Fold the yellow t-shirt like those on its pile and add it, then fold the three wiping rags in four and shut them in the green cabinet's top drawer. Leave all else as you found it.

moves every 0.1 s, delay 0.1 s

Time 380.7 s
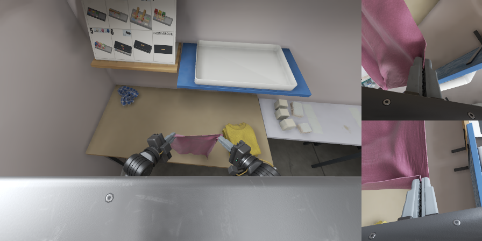C560 R541643310445529579492405530002e626614214 L491643314551544574466431564002e398636243 E500560

hold
hold
hold
hold
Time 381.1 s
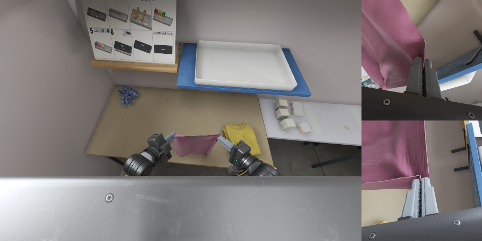C560 R541643310445529579492405530002e626614214 L491643314551544574466431564002e398636243 E500560

hold
hold
hold
hold
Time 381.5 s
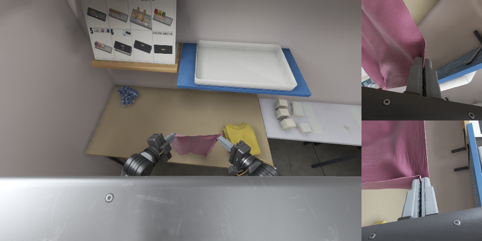C560 R541643310445529579492405530002e626614214 L491643314551544574466431564002e398636243 E500560

hold
hold
hold
hold
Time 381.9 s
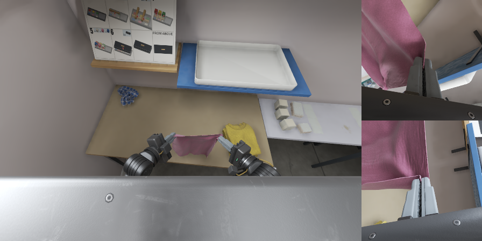C560 R541643310445529579492405530002e626614214 L491643314551544574466431564002e398636243 E500560

hold
hold
hold
hold
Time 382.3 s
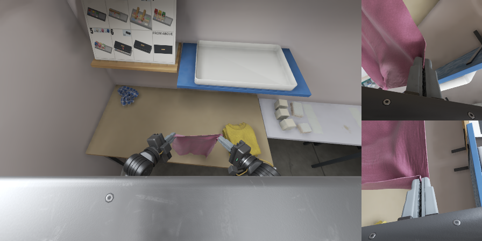C560 R541643310445529579492405530002e626614214 L491643314551544574466431564002e398636243 E500560

hold
hold
hold
hold
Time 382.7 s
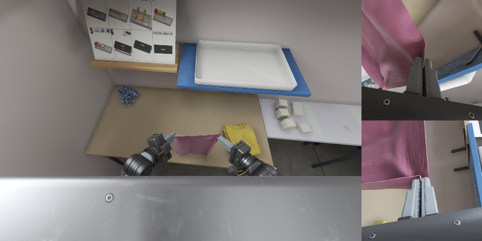C560 R541643310445529579492405530002e626614214 L491643314551544574466431564002e398636243 E500560

hold
hold
hold
hold
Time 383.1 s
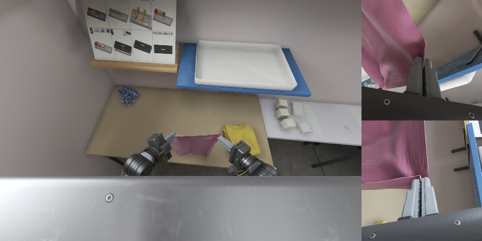C560 R541643310445529579492405530002e626614214 L491643314551544574466431564002e398636243 E500560

hold
hold
hold
hold
R500500500504499495500
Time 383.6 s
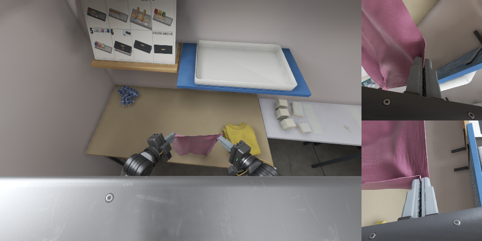C560 R541643310445529579492405530002e626614214 L491643314551544574466431564002e398636243 E500560

R500500500508497490500
R500500500511496486500
R500500500511496486500
R500500500511496485500
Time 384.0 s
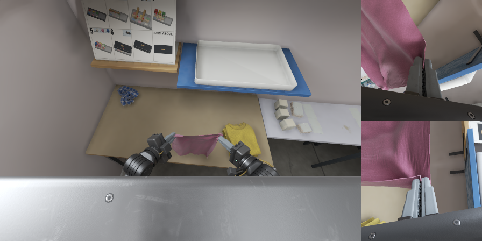C560 R541643310446528579482404522002e626614213 L491643314551544574466431564002e398636243 E500560

R500500500511496485500e501500501
R500500501511495485500
R500500500511495486500
R501500501511496486500
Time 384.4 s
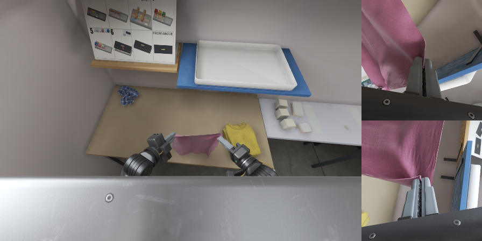C560 R541643310447527580463407507002e625615213 L491643314551544574465431564002e398636243 E500560

R500500500511496486500
R500499500511496485500
R500499499511496485500
R500499500510496486500
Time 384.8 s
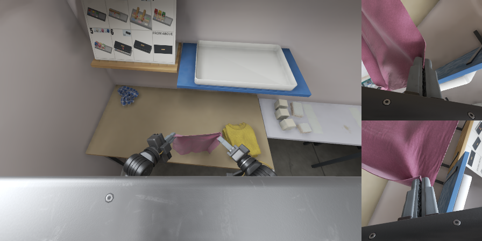C560 R541643310447525581444418489002e625615212 L491643314551544574466431564002e398636243 E500560

R500500500510495486500
R500500500510495485500
R500500500510495485500
R500500500510495485500
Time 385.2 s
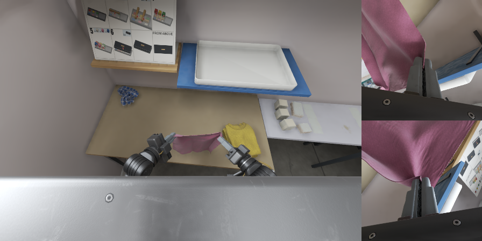C560 R541643310447524581433430477002e625615212 L491643314551544574466431564002e398636243 E500560

R500500500509495485500
R500500500509495484500
R500500500509495484500
R500499500509495485500
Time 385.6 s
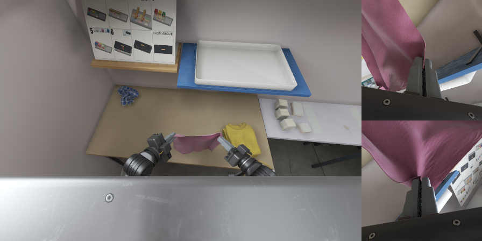C560 R541643310447525581421451463002e625615213 L491643314551544574465431564002e398636243 E500560

R501500500509495485500
R501500500509495485500
R501500500509495485500
R500500500509495485500
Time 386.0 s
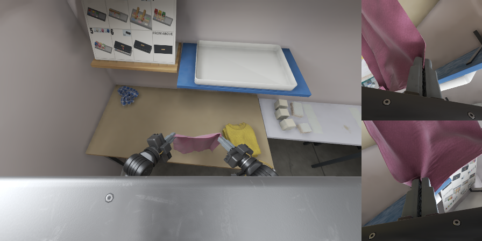C560 R541643310446526580416472453002e626614213 L491643314551544574465431564002e398636243 E500560

R500500500509495485500
R500500500510495485500
R500499499510494485500
R500500499510494484500
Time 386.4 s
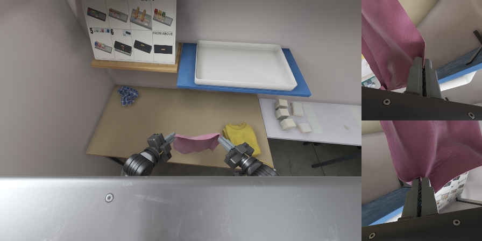C560 R542643310446527580416495446002e626614214 L491643314551544574465431564002e398636243 E500560

R501500500510494483500
R501500500510494483500
R501500500510493483500
R500500500510493483500
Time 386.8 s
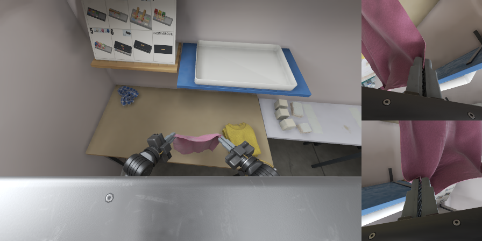C560 R542643310446528579421517441002e627614214 L490643314551544574466431564002e398636243 E500560

R501500500510493483500
R501500500510493483500
R501500500510493483500
R500500500510493483500
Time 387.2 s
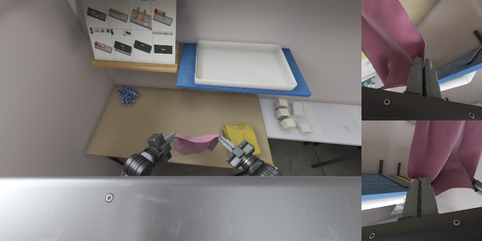C560 R542643310445529578433541438002e628613215 L491643314551544574465431564002e398636243 E500560

R500500500510493484500
R500500500507495489500
hold
hold
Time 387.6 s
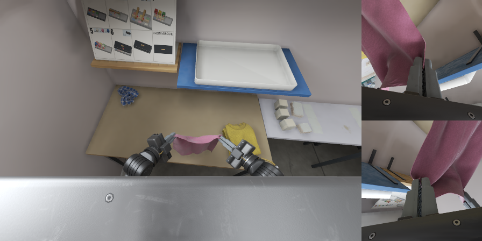C560 R542643310444531577450561439002e629612216 L491643314551544574465431564002e398636243 E500560

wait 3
L498500501
L496500501500500501500
L494500501
L494500500
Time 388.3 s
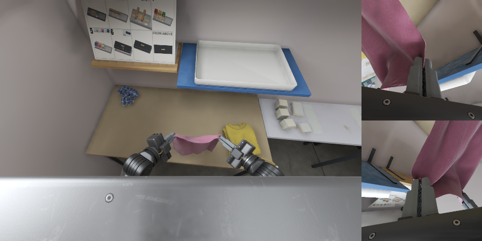C560 R542643310444531577450561439002e629612216 L490643314550544574466431564002e397635243 E500560

L494500500
L494499500
hold
hold
